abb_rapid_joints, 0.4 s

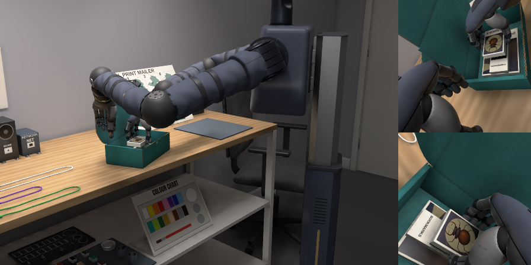R joints 72 17 -93 94 35 -79 87, 564 0 928, 0 0 -100, 100 -6 0, 52, tips 15 15 124, 21 82 125, 4 82 125, -13 82 122, -28 78 109. L joints 63 46 -60 90 88 -66 -28, 580 180 1013, 0 0 -100, -46 89 0, 62, tips 15 -9 124, 21 -85 125, 4 -85 125, -12 -86 122, -28 -88 109. Torso joints 766. Base. Camera -120 1450 1418, 28 -92 -28, -96 -29 -1
T_ROB_R: MoveAbsJ [72.1,17.4,-92.9,93.5,35.2,-79.1,87.1], vmax, fine, tool0;
T_ROB_R: g_MoveTo 51.9;
T_ROB_R: Set_thumb [14.8,14.8,124.2];
T_ROB_R: Set_index [21.0,81.7,125.3];
T_ROB_R: Set_middle [4.0,81.8,125.2];
T_ROB_R: Set_ring [-12.8,81.6,121.7];
T_ROB_R: Set_little [-27.9,78.0,109.1];
T_ROB_L: MoveAbsJ [63.1,46.2,-60.5,89.9,87.7,-65.6,-27.6], vmax, fine, tool0;
T_ROB_L: g_MoveTo 61.8;
T_ROB_L: Set_thumb [14.8,-8.6,124.2];
T_ROB_L: Set_index [21.4,-85.4,125.5];
T_ROB_L: Set_middle [3.9,-85.4,125.0];
T_ROB_L: Set_ring [-12.3,-85.9,121.7];
T_ROB_L: Set_little [-27.8,-88.4,109.5];
Set_torso [766.2];
Set_base [0.0,0.0,0.0];

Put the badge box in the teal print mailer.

T_ROB_R: MoveAbsJ [70.7,16.9,-94.9,91.6,33.4,-76.6,88.4], vmax, fine, tool0;
T_ROB_R: g_MoveTo 37.4;
T_ROB_R: Set_thumb [14.7,38.9,119.2];
T_ROB_R: Set_index [20.8,66.8,123.4];
T_ROB_R: Set_middle [4.1,74.2,124.0];
T_ROB_R: Set_ring [-11.9,77.7,120.9];
T_ROB_R: Set_little [-27.8,77.8,109.1];
T_ROB_L: g_MoveTo 62.1;
T_ROB_L: Set_thumb [14.8,-8.5,124.2];
T_ROB_L: Set_index [21.4,-85.2,125.5];
T_ROB_L: Set_middle [3.9,-85.5,125.0];
T_ROB_L: Set_ring [-12.4,-85.5,121.7];
T_ROB_L: Set_little [-28.3,-90.4,108.8];
